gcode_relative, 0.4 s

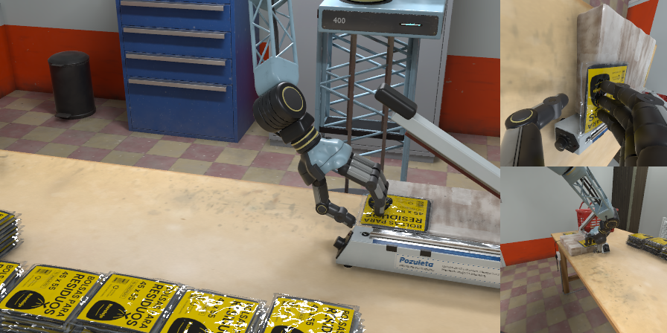R 880 126 65, -2 65 -76, 0 76 65, 55, tips 0 -40 176, 30 38 178, 0 38 178, -30 38 178. Camera 2110 263 771, -86 -27 -44, -29 96 -2

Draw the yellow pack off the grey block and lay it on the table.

G91 G1 X0.2 Y10.1 Z1.3 A9.5 B-0.2 C-0.1 S39.0
M100 (thumb) 0.0 5.4 0.1
M100 (index) 0.0 -5.8 0.0
M100 (middle) 0.0 -6.7 0.1
M100 (ring) 0.0 -5.7 0.1
